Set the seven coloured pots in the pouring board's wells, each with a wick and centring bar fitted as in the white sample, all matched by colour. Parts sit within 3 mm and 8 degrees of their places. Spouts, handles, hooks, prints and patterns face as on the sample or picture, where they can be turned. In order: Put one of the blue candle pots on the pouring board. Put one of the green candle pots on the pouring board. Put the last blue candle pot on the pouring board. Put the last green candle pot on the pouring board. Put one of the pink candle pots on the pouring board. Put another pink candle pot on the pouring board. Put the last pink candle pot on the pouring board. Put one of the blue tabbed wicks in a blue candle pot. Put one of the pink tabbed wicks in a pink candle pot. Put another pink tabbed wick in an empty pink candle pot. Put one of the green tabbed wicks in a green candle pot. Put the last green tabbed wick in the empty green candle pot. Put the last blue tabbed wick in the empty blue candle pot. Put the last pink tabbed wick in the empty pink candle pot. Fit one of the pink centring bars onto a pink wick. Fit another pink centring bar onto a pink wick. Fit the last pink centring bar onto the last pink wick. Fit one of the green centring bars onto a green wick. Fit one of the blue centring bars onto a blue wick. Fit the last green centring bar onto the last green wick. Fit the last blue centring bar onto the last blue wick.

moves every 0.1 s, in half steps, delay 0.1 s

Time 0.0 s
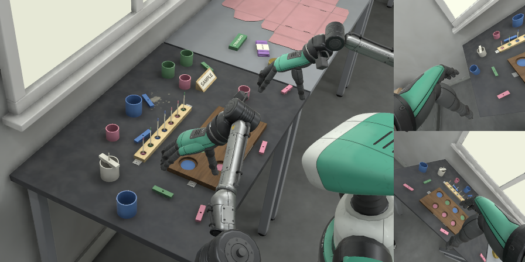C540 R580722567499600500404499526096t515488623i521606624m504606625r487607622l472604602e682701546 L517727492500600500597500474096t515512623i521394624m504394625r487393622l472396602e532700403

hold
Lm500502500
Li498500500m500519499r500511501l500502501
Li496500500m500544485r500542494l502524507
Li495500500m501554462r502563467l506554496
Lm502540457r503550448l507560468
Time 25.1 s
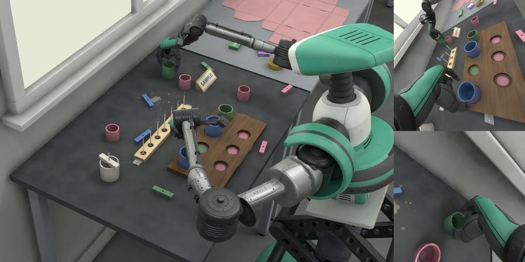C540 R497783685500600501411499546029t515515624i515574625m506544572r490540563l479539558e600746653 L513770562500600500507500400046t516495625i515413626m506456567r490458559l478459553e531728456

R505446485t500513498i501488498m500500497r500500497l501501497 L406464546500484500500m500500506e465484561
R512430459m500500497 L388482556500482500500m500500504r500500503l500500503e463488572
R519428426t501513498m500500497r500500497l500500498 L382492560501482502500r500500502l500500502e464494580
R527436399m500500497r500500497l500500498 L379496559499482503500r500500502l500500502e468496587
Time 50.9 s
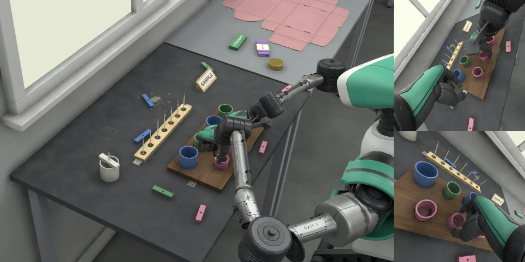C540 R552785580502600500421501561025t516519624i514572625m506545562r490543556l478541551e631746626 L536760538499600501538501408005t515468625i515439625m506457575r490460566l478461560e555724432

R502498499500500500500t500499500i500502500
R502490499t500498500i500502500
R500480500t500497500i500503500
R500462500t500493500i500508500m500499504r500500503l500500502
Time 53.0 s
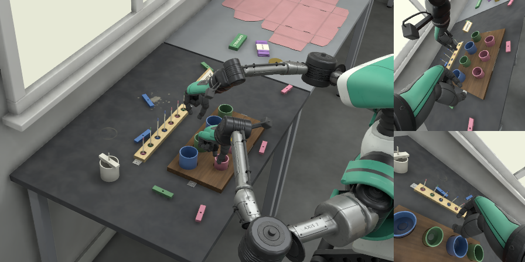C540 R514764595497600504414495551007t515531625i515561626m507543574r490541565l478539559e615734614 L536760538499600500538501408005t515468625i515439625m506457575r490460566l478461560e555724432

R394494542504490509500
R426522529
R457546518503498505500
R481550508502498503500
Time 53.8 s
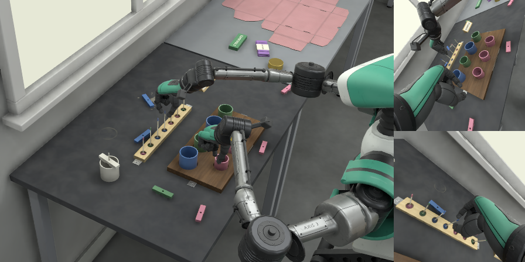C540 R497773602492600506412491546006t515532625i515561626m506543574r490541565l478539559e607736603 L536760538499600501538501408005t515468625i515439625m506457575r490460566l478461560e555724432

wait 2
Rt500503500i500496500
R502500499498502501500t500506500i501494500
Ri501494500
Rt500506500i501494500
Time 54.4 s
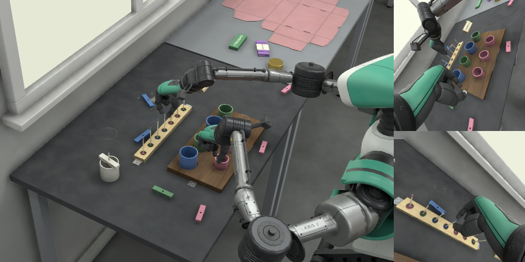C540 R497773601492600505412490547000t515535625i516557626m506543574r490541565l478539559e607736603 L536760538499600501538501408005t515468625i515439625m506457575r490460566l478461560e555724432

Rt500505500i501494500
Rt500506499
Rt500502499
Ri500498499m500500499r500500499l501500499
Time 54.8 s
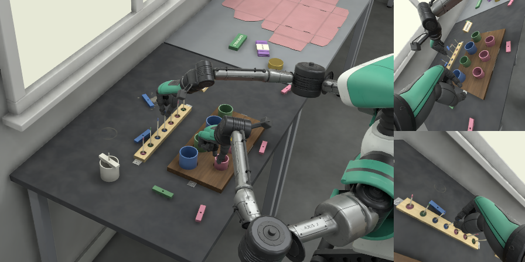C540 R497773601492600505412490547000t515539625i517553626m506543574r490541565l478539559e607736603 L536760538499600501538501408005t515468625i515439625m506457575r490460566l478461560e555724432

Rm500500498
R500498500
R500490500t501504499i500501500r500500499l500500499
R502480499
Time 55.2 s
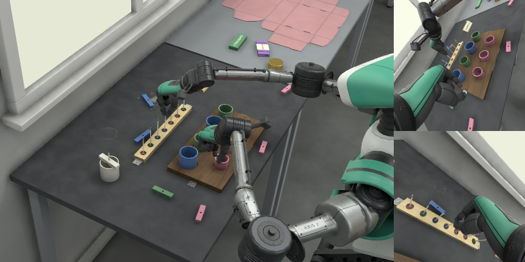C540 R497773601492600505412490547000t515537625i517550625m506543572r490541565l479539558e607736603 L536760538499600501538501408005t515468625i515439625m506457575r490460566l478461560e555724432

R512458500
R529442500
R564438499e541482559
R597448499e565490582
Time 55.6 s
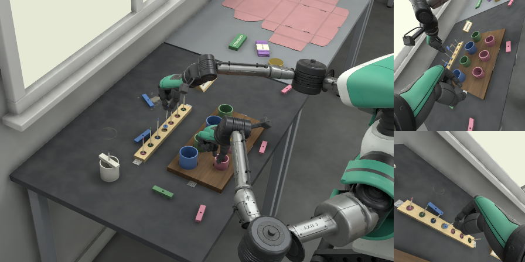C540 R501764601492600505412490547000t515537625i517550625m506543572r490541564l479539558e611733609 L536760538499600501538501408005t515468625i515439625m506457575r490460566l478461560e555724432

R620458498
R628464498
R619470497
R603478498
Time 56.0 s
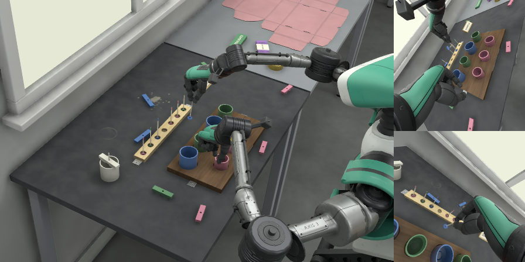C540 R524756601491599505412490547000t515537625i517550625m506543572r490541564l479539558e627733625 L536760538499600501538501408005t515468625i515439625m506457575r490460566l478461560e555724432

R573492498
R544508498e531500518
R519510500
hold
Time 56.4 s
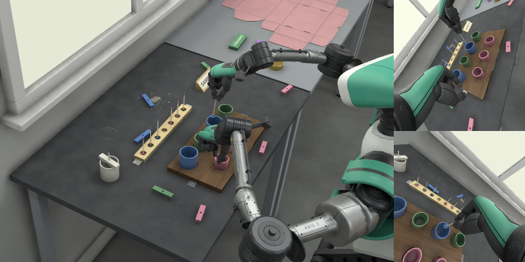C540 R538755600491600504412490547000t515537625i517550625m506543572r490541564l479539558e634734630 L536760538499600501538501408005t515468625i515439625m506457575r490460566l478461560e555724432

hold
hold
hold
R497512499499500498500
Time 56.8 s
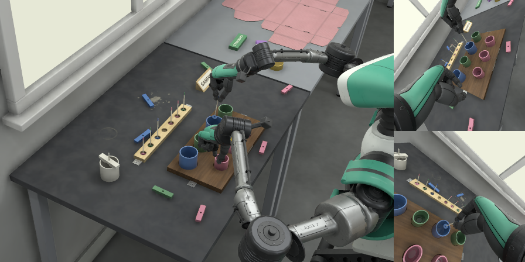C540 R538755600492600504412491547000t515537625i517550625m506543572r490541564l479539558e634734630 L536760538499600501538501408005t515468625i515439625m506457575r490460566l478461560e555724432

R494526502500500496500
R494548502497498492500
R497560502496498491500
R500560500496500493500
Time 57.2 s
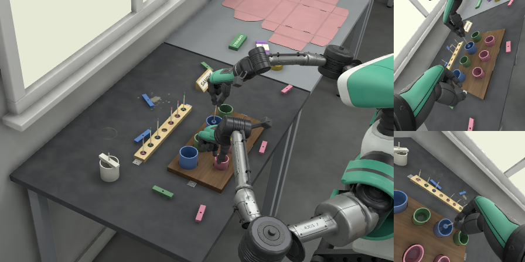C540 R537764601497600503411496546000t515537625i517550625m506543572r490541564l479539558e633737629 L536760538499600501538501408005t515468625i515439625m506457575r490460566l478461560e555724432

R500548500
R500532500
R500520500
R502510499
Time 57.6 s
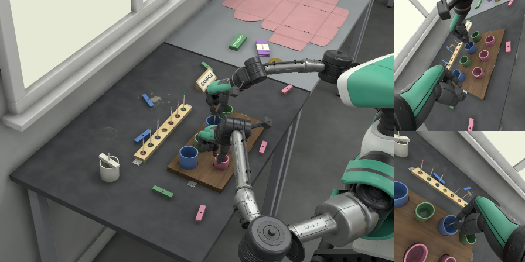C540 R537771601498600502412498547000t515537625i517550625m506543572r490541564l479539558e634740629 L536760538499600501538501408005t515468625i515439625m506457575r490460566l478461560e555724432

hold
hold
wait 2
Rt501502499i500501500
Rt499500500i500501500
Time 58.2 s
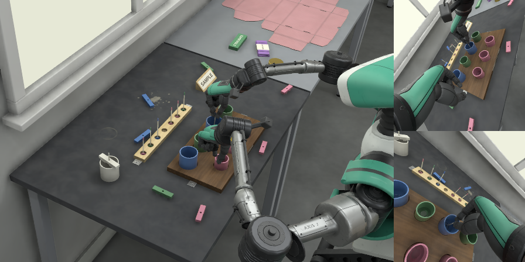C540 R537772601498600502411497546000t515537625i517550625m506543572r490541564l479539558e634741629 L536760538499600501538501408005t515468625i515439625m506457575r490460566l478461560e555724432

Rt500499500
Rt500499500i500503501
Rt500498500i499504501
R500498500t500498500i499505502
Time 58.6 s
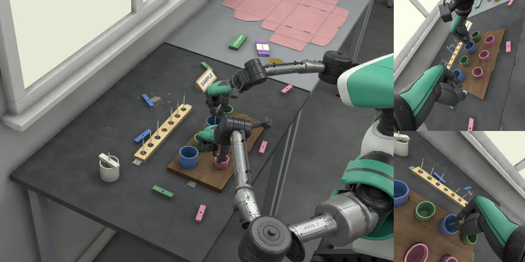C540 R537772601498600502412497547000t515534625i517551626m506543572r490541564l479539558e634741629 L536760538499600501538501408005t515468625i515439625m506457575r490460566l478461560e555724432

R500486500t500493499i498514501m500500501r500500501l500500501
R498470501t500495499i498511500m500500502
R491450504t500498499i499507499r500500502l500500501e486472497
R477444505t501502500i500501499
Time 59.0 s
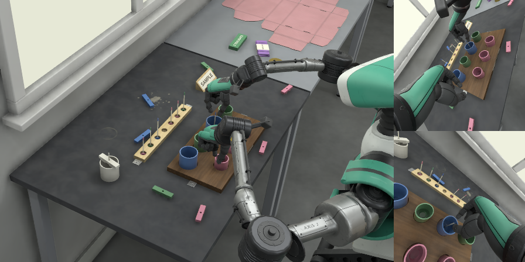C540 R536767601498600502412497547009t515529624i515562626m507543574r491541565l479539559e633738629 L536760538499600501538501408005t515468625i515439625m506457575r490460566l478461560e555724432

R448456515501500502500t500503500l500500501
R420482523502500503500t500502500
R398504530503500505500
R390518533503500505500
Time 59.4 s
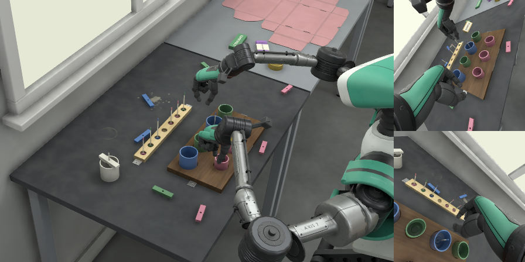C540 R522761605497600503412496547006t515532624i516562625m507543574r490541566l479539560e623735622 L536760538499600500538501408005t515468625i515439625m506457575r490460566l478461560e555724432

R396534531504500507500
R410544527504500507500e447502444
R441556519e468510461
R469556511e486516478
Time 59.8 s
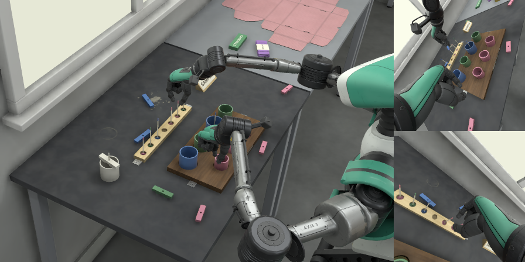C540 R504769611494600505412493546006t515532624i516562625m507543574r490541566l479539560e612735611 L536760538499600501538501408005t515468625i515439625m506457575r490460566l478461560e555724432

R491552504
R498534501
R500518500
R500508500
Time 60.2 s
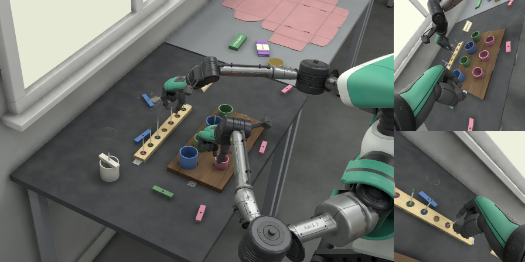C540 R502777611493600505412492546006t515532624i516562625m507543574r490541566l479539560e612738610 L536760538499600500538501408005t515468625i515439625m506457575r490460566l478461560e555724432

hold
hold
hold
R503498501501500502500t500505500i500496500 L485500510500498500500
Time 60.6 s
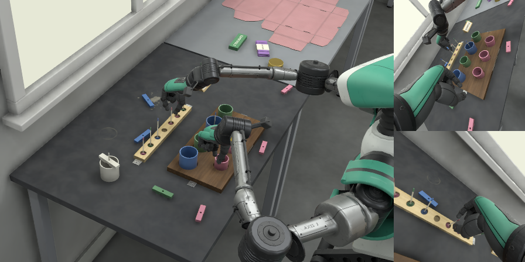C540 R502777611493600505412492546006t515532624i516562625m507543574r490541566l479539560e612738610 L536760538499600501538501408005t515468625i515439625m506457575r490460566l478461560e555724432

L466502522501496502500
Rt500505500i500496500 L433504541503494501500
Rt500505500i501495500 L407504558504492502500
Rt500504500 L388506570504490502500e472498578
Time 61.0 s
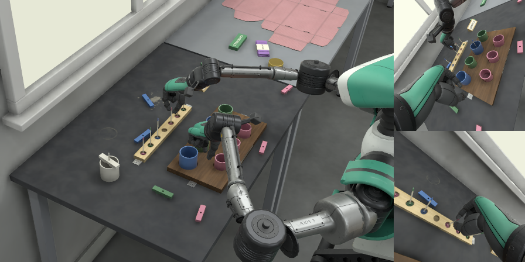C540 R503777611492600506412491546000t515537624i516557625m507543574r490541566l479539560e612739610 L524761545499600502542502409005t515468625i515439625m506457575r490460566l478461560e551724440

Rt500504500i501495500 L381506574505490504500e474498588
R502498499 L377504575508488505500e478502598
Rt500501499i500498499m500500499r500500499l500500499 L377506575508488505500e483508606
Rt500501499 L380510573506488506500
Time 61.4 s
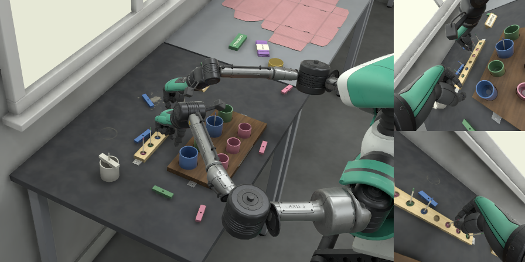C540 R503777611492600506412491546000t515539625i517554626m507543574r491541566l478539559e612739610 L499762560498600505549506413005t515468625i515439625m506457575r490460566l478461560e546725460

R500500500i500499499m500500498r500500498l500500498 L393522567505490504500
R500492500 L422540548505492504500
R502482499 L455558529
R508458497 L479554511
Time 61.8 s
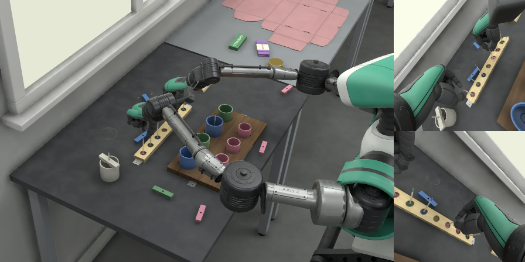C540 R502776611492600506412491546000t515539624i516554625m507543572r491541564l478539558e612738610 L482771570497600507553508415005t515468625i515439625m506457575r490460566l478461560e546729479

R520438494 L492540503
R551422491 L500520500
R581418486
R605420482498500501500e568478565
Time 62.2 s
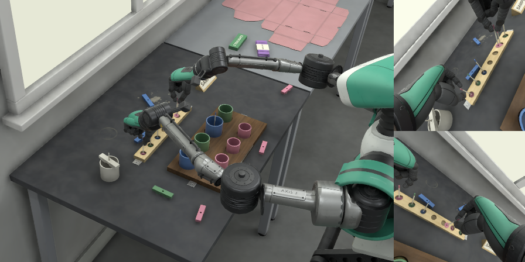C540 R512762609492600506412490546000t515539624i516554625m507543572r491540564l478539558e618734618 L481776570496600508553509416005t515468625i515439625m506457575r490460566l478461560e547732480

R615426478e572478560
R622442478e576484555
R625462476e576494548
R627496475e583506544
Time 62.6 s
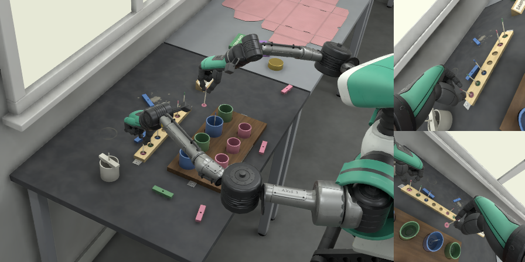C540 R535750605491599505412489546000t515539624i516554625m507543572r491540564l478539558e634732630 L481776570496600508553509416005t515468625i515439625m506457575r490460566l478461560e547732480

R627524475e589514538
R617548479e589520531
R600558481e582520523
R565556486
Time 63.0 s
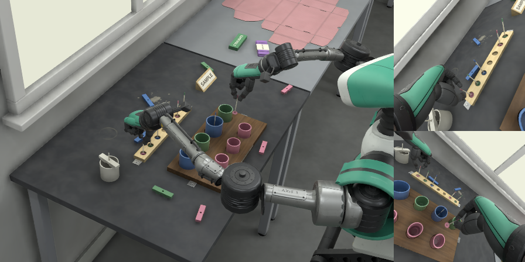C540 R559758601491599505412490546000t515539624i516554625m507543572r491540564l478539558e651735636 L481776570496600508553509416005t515468625i515439625m506457575r490460566l478461560e547732480

R535542492
R512524497
hold
hold
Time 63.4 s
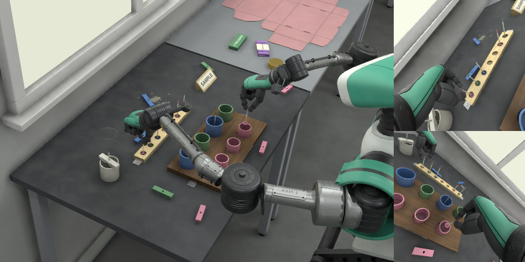C540 R563763600492600504412491546000t515539624i516554625m507543572r491540564l478539558e656737637 L481776570496600508553509416005t515468625i515439625m506457575r490460566l478461560e547732480

hold
hold
R502516499499500498500
R503534501498500497500
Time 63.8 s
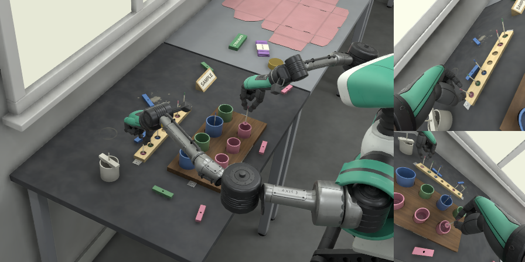C540 R563764600492600504412491546000t515539624i516554625m507543572r491540564l478539558e656737637 L481776570496600508553509416005t515468625i515439625m506457575r490460566l478461560e547732480

R503548501
R500552500498500497500
R500542500
R500528500
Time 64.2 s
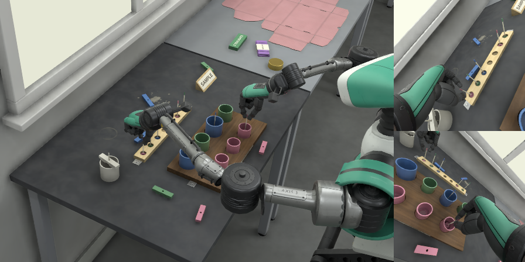C540 R564774600495600502411494546000t515539624i516554625m507543572r491540564l478539558e657741637 L481776570496600508553509416005t515468625i515439625m506457575r490460566l478461560e547732480

R500512500
hold
hold
hold
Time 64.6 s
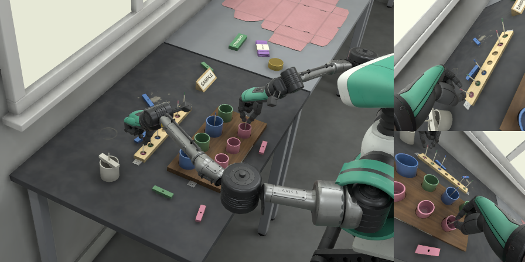C540 R564776600495600502412494546000t515539624i516554625m507543572r491540564l478539558e657741637 L481776570496600508553509416005t515468625i515439625m506457575r490460566l478461560e547732480

Rt501502500
hold
hold
Rt500501500i500499500 L502500499500498500500t500493500i501504501
Rt499500500i500499500
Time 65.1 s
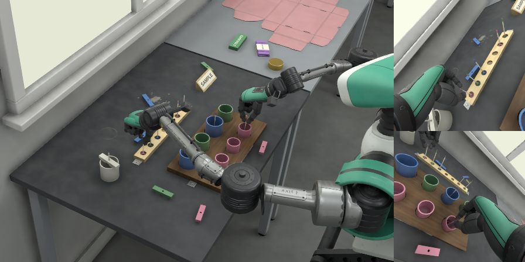C540 R563776600495600502412494546000t515539625i516555625m507543572r491540564l478539558e657741637 L481776570496600508553509416005t515468625i515439625m506457575r490460566l478461560e547732479

Rt500499500i500501500 L501500497t500493500i501505500
Rt500498500i500502500 Lt500494500i501507500
Rt500497500i500503500 Li500506500
R502496499t500496500i500504500 Lt500497499i500503499m500500499
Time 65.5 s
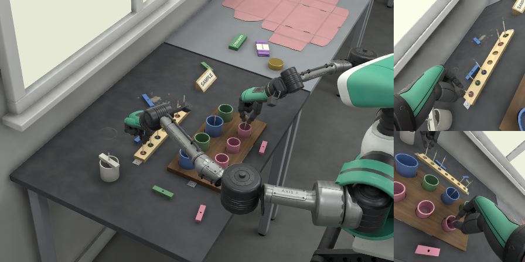C540 R563776600495600502412494546000t515538625i516556626m507543572r491540564l478539558e657741637 L481776570496600508554509416000t515460625i517445626m506457575r490460566l478461560e547732479

R502484499t500495500i499505500m500500501r500500501l500500501 Li500502498m500500498r500500499l500500499
R498466501m500500502r500500502 Lr500500498
R487446509 Li500499499m500500498l501500498
R469438518l501500501e473474499 L502498499i500499499
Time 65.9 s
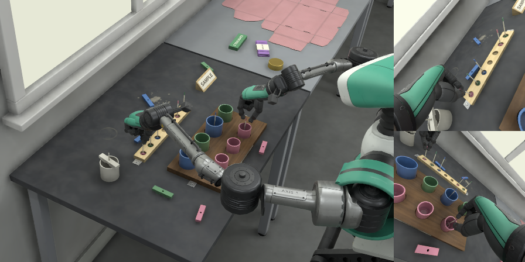C540 R563771600495600502412494546005t515533625i516561626m507543573r491540565l478539558e656739637 L481776570496600508554509416000t515462625i516448626m506457573r490460565l478461559e547732479

R438450537501500502500 L500494500
R409472554 L500484500
R390490566501500502500 L506464498e498476494
R384496570 L518444498
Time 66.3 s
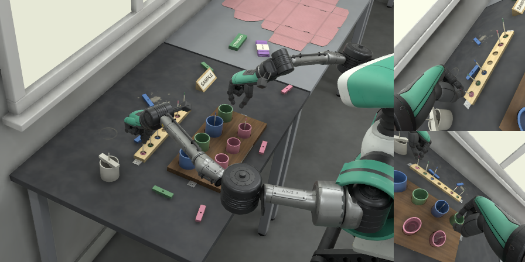C540 R549763608494600503412494546005t515532625i515561626m507544574r491540566l479539559e645737634 L482774570496600508554509416000t515462625i516448626m506457572r490460564l479461558e546730478

R384498570502500503500 L548434490
R385502569e422492465 L581436486
R392510565505500504500e423490459 L605446478
R403520560e430494455 L616460477
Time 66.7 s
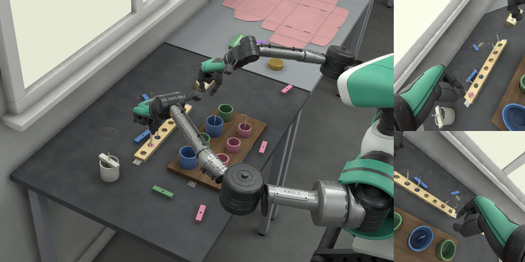C540 R525763623494600504412493546005t515532625i515561626m507544574r491541566l479539559e629735627 L493762568495600508554509416000t515462625i516448626m506457572r490460564l479461558e546724467

R432538542 L625474476500500500500
R463556524 L627486475
R486556511 L630496476e507486452
R496542505 L626500478e507486467
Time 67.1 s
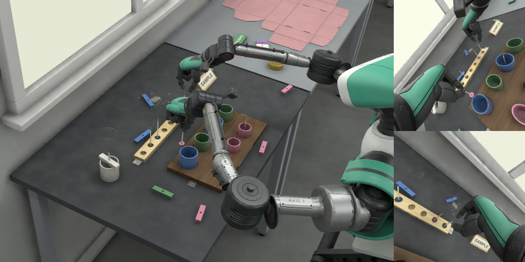C540 R513771630494600505412492546005t515532625i515561626m507544574r491541566l479539559e623738621 L518757564494599508554510416000t515462625i516448626m506457572r490460564l479461558e547720455

R500520500 L616510477e506494472
R500506500 L600514481e504500483
L568522487e502502492
L534524494
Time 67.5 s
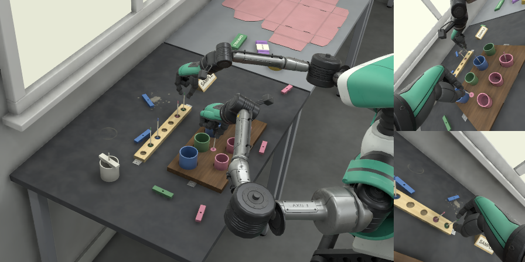C540 R513775630493600506412491546005t515532625i515561626m507544574r491541566l479539559e623739621 L540759560494599508554510416000t515462625i516448626m506457572r490460564l479461558e548720451

L512516497
hold
hold
hold
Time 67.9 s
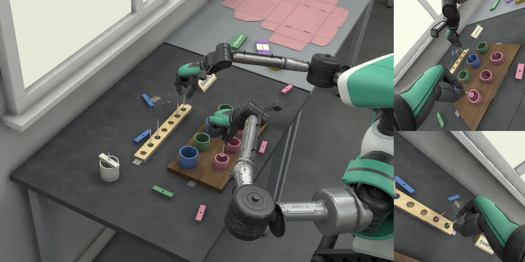C540 R513775630493600506412491546005t515532625i515561626m507544574r491541566l479539559e623739621 L542762559495600508554510416000t515462625i516448626m506457572r490460564l479461558e548720450

hold
L498516501499500498500
L497534499498500497500
L497550499497500495500
L500554500497500495500
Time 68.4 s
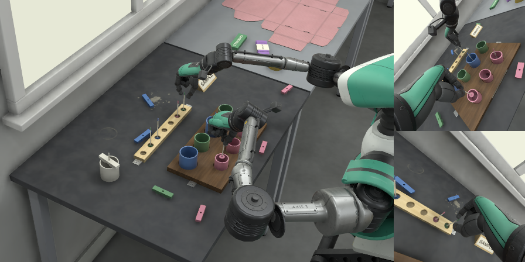C540 R513775630493600506412491546005t515532625i515561626m507544574r491541566l479539559e623739621 L542766560496600507554508416000t515462625i516448626m506457572r490460564l479461558e548723451

L500544500
L500528500
L500512500
hold
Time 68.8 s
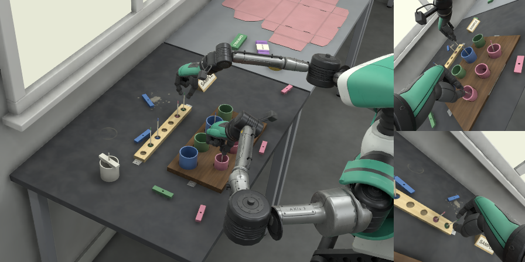C540 R513775630493600506412491546005t515532625i515561626m507544574r491541566l479539559e623739621 L542774560498600506554506416000t515462625i516448626m506457572r490460564l479461558e547726451

hold
hold
hold
Rt500507500i501494500 Lt501498499
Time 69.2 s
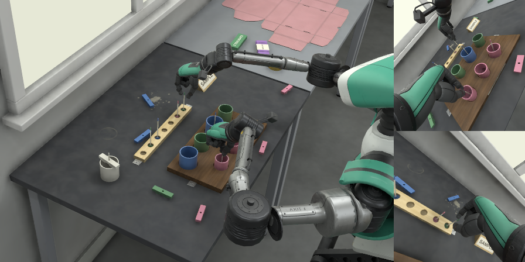C540 R513775630493600506412491546005t515532625i515561626m507544574r491541566l479539559e623739621 L542774560498600506554506416000t515461625i516448626m506457572r490460564l479461558e547726451

Lt500501500
Rt500507500i501494500
Rt500506500i500494500 Lt500501500i500497501
Rt500504499i500497499 Lt500501500i499496501
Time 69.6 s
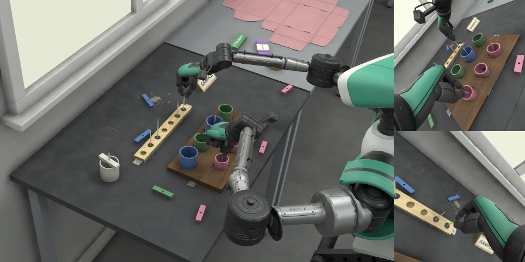C540 R513775630493600506412491546000t515540625i516555626m507544574r491541566l479539559e623739621 L542774560498600506554506416000t515464625i517448626m506457572r490460564l479461558e547726451

Rm500500499r499500499 L500496500t500502500i499495501
Rl500500499 L500482500t500507500i498488501m500500501r500500501l500500501
Rm500500498r500500498 L498464501t500505499i499491499m500500502e501480502
Rl500500499 L484446505t500502499i499493499r500500501l500500501e501474502
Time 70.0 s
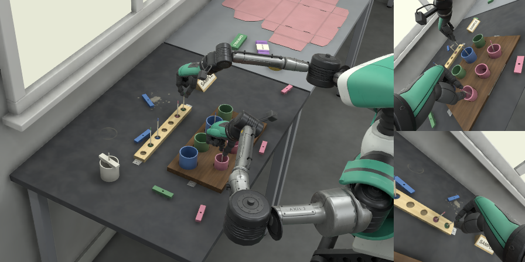C540 R513775630493600506412491546000t515540625i516555626m507544573r490540565l479539558e623739621 L542771560498600506554506416005t515469625i515440627m506457573r490460565l479461559e548724451

R502496499 L465438513i500498498r500500501l500500501e500474507
R500490500 L431450526501500502500e497484525
R502482499 L401474538e493498538
R508462497 L380490547e493502552
